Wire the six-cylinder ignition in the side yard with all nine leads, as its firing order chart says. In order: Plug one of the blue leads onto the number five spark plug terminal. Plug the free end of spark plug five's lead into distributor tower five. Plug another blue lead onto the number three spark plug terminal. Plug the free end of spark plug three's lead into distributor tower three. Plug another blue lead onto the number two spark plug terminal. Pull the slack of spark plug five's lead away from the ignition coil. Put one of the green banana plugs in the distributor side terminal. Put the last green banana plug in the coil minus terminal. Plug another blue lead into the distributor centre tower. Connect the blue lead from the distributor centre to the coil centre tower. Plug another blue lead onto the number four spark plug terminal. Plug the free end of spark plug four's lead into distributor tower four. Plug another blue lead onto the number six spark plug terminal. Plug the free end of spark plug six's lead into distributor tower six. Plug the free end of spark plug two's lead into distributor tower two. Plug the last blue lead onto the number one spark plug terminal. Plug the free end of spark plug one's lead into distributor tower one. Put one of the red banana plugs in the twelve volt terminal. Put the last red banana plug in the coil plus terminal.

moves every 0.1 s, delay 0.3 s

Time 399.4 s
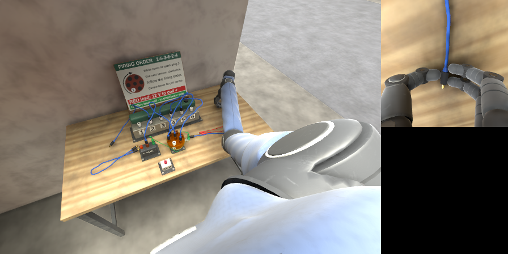C551 R564725488500600500400500506012t500482658i515516660m485517659e550661357 E462550

R499503498t500499500i500499500m500500501
Rt500503499i500498499m500497500
R500502498t500507497i500496497m500495498
R500501498t500510496i500493497m500493497
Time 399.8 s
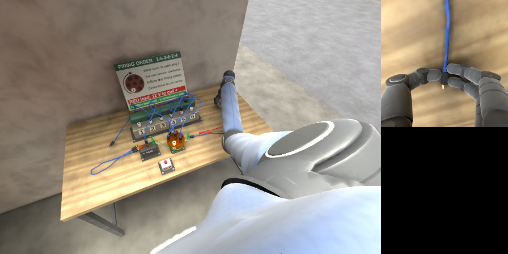C551 R564725489500600500400500506011t500481658i515513660m485518659e550661357 E462550

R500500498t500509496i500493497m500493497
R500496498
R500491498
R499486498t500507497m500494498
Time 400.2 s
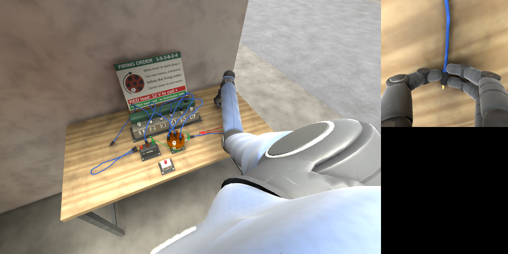C551 R564725488500600500400500506008t500484657i515513659m485516659e549661357 E462550

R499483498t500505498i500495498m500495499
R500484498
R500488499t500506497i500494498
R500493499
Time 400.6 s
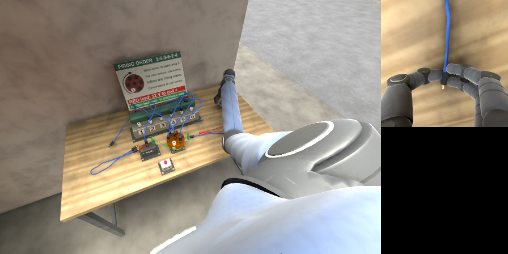C551 R564720488500600500400500506008t500484658i515513660m485516660e550661356 E462550

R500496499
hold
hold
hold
